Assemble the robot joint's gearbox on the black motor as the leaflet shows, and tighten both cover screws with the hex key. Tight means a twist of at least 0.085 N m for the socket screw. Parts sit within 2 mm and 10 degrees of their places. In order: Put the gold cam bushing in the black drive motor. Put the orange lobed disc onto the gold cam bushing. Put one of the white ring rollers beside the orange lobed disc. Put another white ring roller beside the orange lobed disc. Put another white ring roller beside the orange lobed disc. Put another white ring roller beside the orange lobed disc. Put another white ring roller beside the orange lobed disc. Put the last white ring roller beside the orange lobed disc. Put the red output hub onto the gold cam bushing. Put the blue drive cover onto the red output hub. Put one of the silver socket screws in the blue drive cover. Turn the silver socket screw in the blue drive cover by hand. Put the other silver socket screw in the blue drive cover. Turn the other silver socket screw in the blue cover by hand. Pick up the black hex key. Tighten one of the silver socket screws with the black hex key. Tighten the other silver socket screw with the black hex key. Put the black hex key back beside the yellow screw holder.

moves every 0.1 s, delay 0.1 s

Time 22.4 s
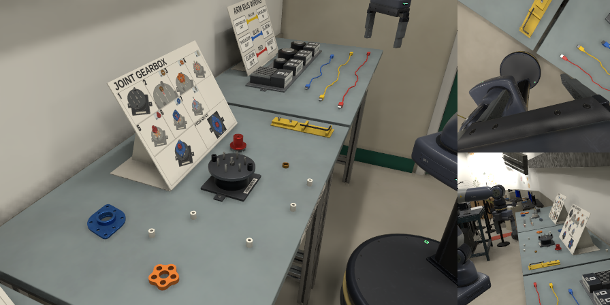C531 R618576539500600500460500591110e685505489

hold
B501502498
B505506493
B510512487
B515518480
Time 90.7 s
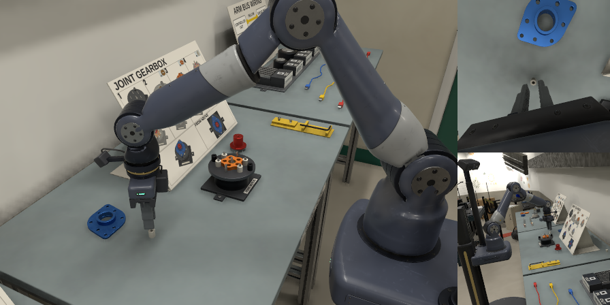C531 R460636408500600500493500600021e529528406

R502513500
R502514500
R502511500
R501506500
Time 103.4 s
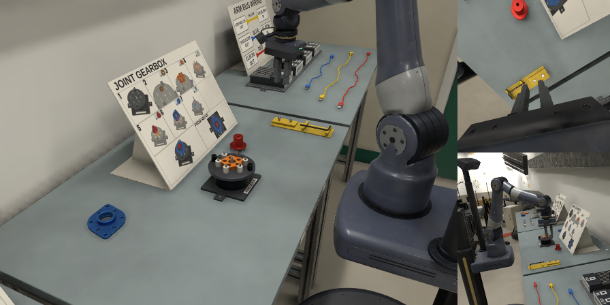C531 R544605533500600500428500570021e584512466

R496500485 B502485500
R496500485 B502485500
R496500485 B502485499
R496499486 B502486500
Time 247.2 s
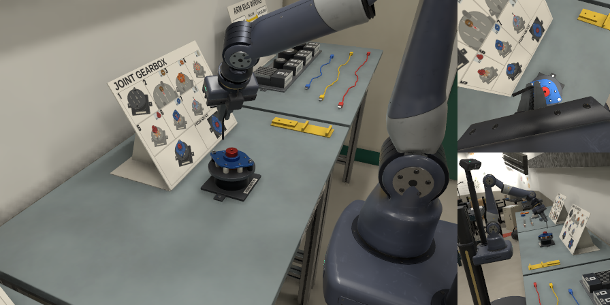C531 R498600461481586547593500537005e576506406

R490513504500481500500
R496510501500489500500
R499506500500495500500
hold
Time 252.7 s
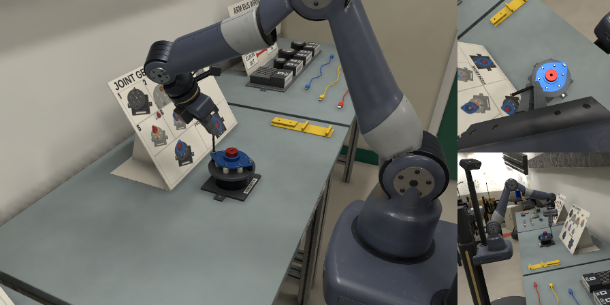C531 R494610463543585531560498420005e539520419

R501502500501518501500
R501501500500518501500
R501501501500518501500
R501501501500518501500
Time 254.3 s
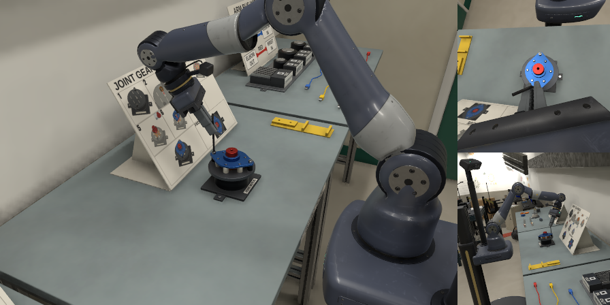C531 R494610462553584495493499400005e532529430

R501496500500496501500
R501492501
R501490501500499500500
R502492501501493500500
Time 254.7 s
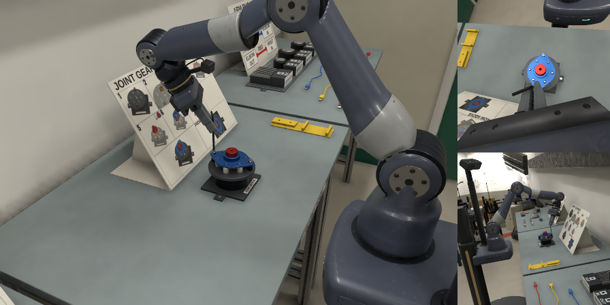C531 R494608463553585499500499400005e533528428

R502495501501486500500
R503496501501475500500
R503496502501464500500
R503497503501456500500
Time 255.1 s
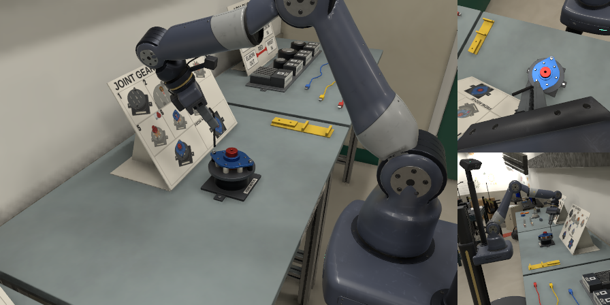C531 R494606463550585520536500407005e537522422

R501497503500453500500
R500497503500452500500
R500498502500451500500
R499499500500451500500
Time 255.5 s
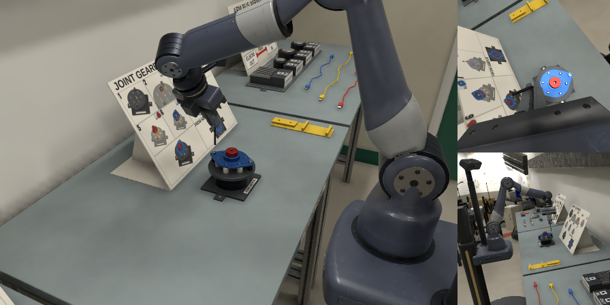C531 R494606465524585547589500454005e550514414

R498499499500451500500
R499499498500452500500
R499499497500454500500
R499499496500460500500
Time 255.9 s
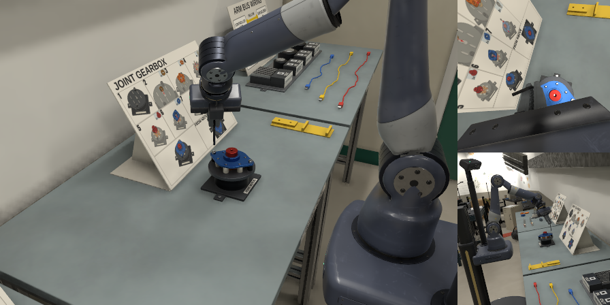C531 R494606464491585553599500517005e563509410

R500500497500467500500
R501501498500476500500
R501501499500485500500
R500500499500493500500
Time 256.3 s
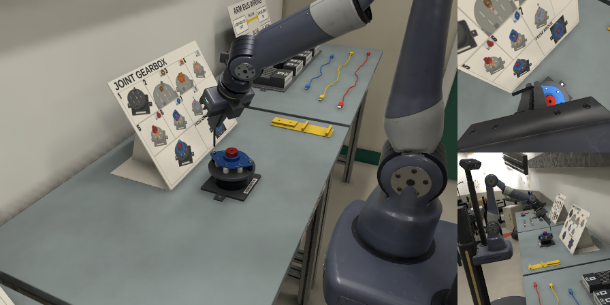C531 R494606463468585543581500559005e574506408

hold
hold
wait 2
R500501500
R500503501
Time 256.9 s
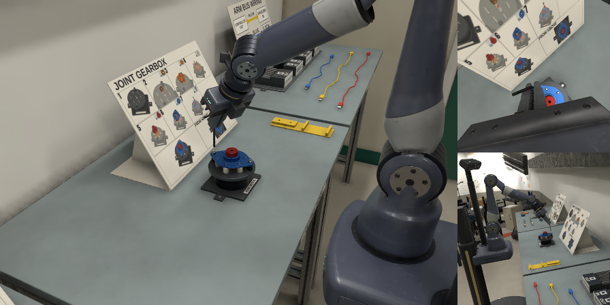C531 R493606462468585542580500560005e574506408

R500505501501500500500
R500505500
R500505500
R500505501
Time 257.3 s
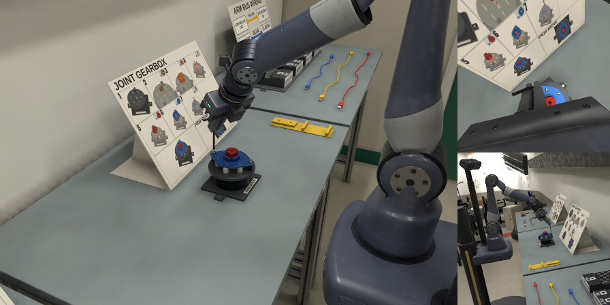C531 R493608462468584543580500560005e572506408

R501505501
R501505500
R501505500
R500499501
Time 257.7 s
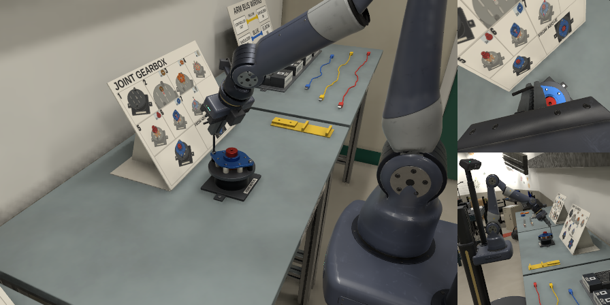C531 R493610463468584543580500560005e571507409

hold
R501498500
hold
hold
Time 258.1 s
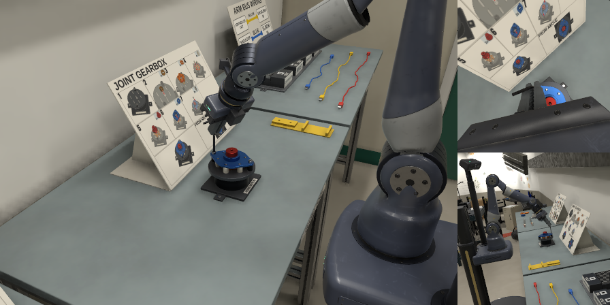C531 R493610463468584543580500560005e571507409

hold
R500500500500502499500
R500500501500508499500
R499501502500515500500
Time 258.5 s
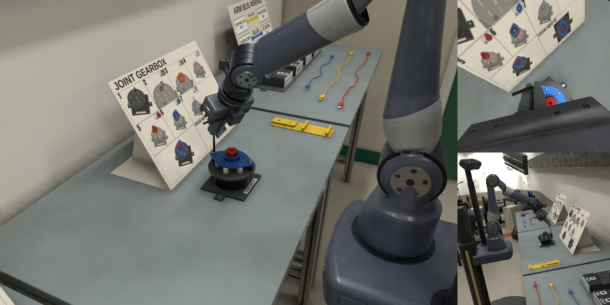C531 R493610463469584544581499558005e571507409

R499501501500518501500
R500501499500518501500
R501501499500518501500
R502501500500519501500
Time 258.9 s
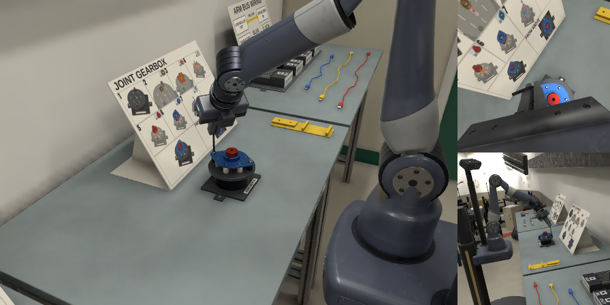C531 R493610463482584551594499535005e566508409

R502501501499518501500
R502501502499518500500
R501501501500518500500
R500501500500518500500
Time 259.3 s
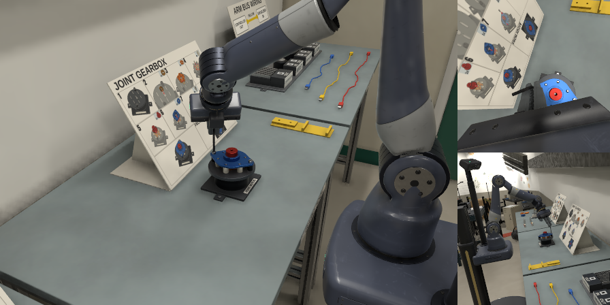C531 R493610463497584553600499508005e560509410

R500501500500518500500
R501502501500518501500
R501501501500518501500
R501501501500518501500
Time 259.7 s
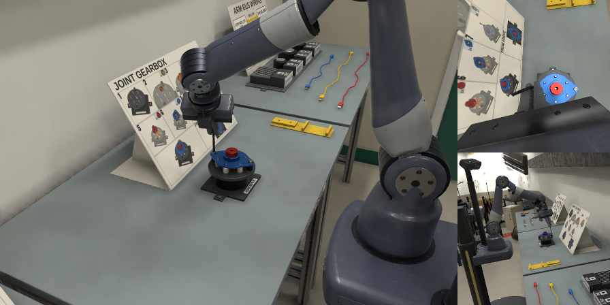C531 R494610463512584553598499480005e554512412

R501501500500518501500
R501501500500518501500
R501501500500519500500
R501501501500518500500
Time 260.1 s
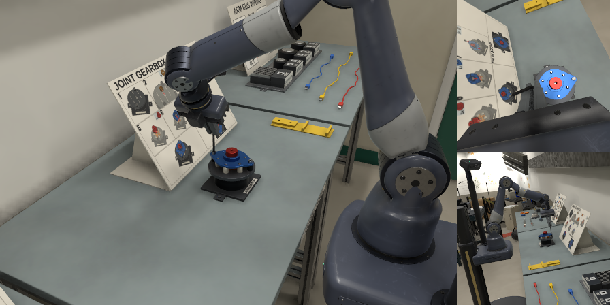C531 R494610463525584548589499454005e548515413

R501501501500519501500
R501501500500519501500
R501501500500519501500
R501501500499518501500
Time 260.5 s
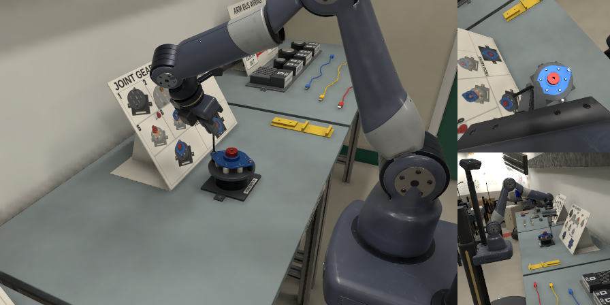C531 R494610463539584538570500429005e541519417

R500501500499513501500
R500501500500508501500
R501499500500498500500
hold
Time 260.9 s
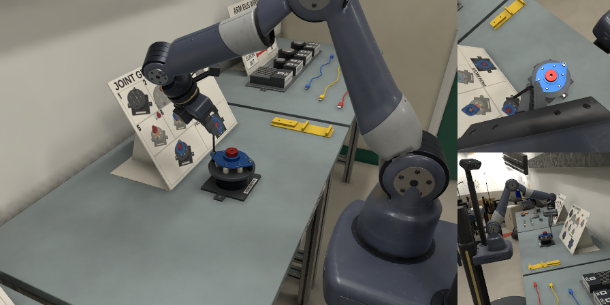C531 R494610463543584534563499422004e539520418

hold
hold
hold
R500499500500494500500
R500499500500489500500
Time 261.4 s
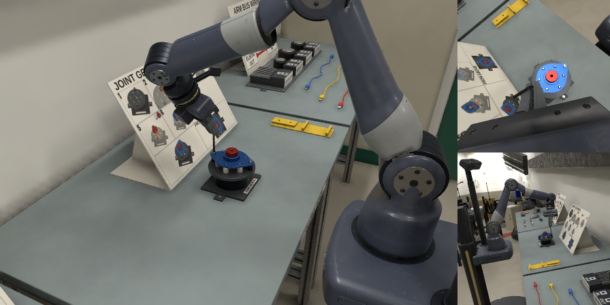C531 R494610463542584535565499424004e539520418

R501499500500487501500
R501499500500487501500
R500497500500492500500
R500494500
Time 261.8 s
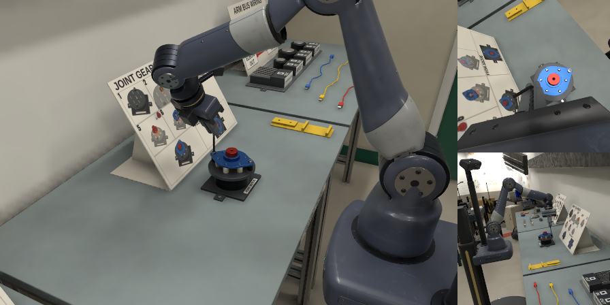C531 R494610463535584543578500438005e543518416

R501491500
R502490500
R505489503499501502500
R510490506498503503500
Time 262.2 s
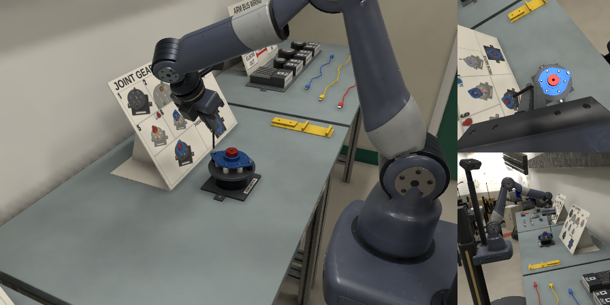C531 R494606463534584542578500438005e546516415

R521494513495506505500
R531499520492509507500
R538504525489513510500
R541509527487515513500
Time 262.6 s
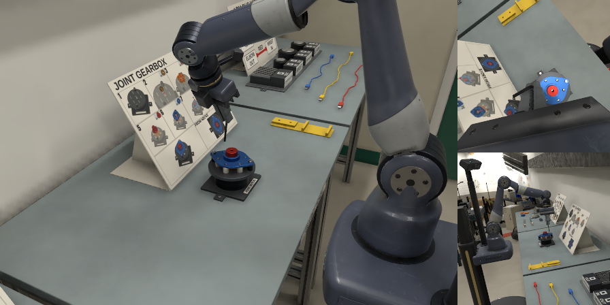C531 R504605469530590531571500430005e552513417

R540511527487517515500
R540513527487519517500
R539514527488520519500
R537513527489520521500
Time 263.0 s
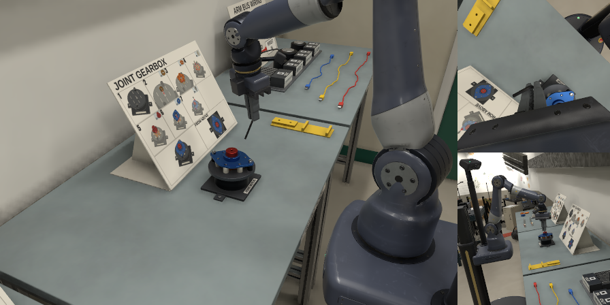C531 R521610481512599506549500413005e564510423

R537514528491521523500
R536515529493522524500
R536515530494522525500
R535514531496522525500
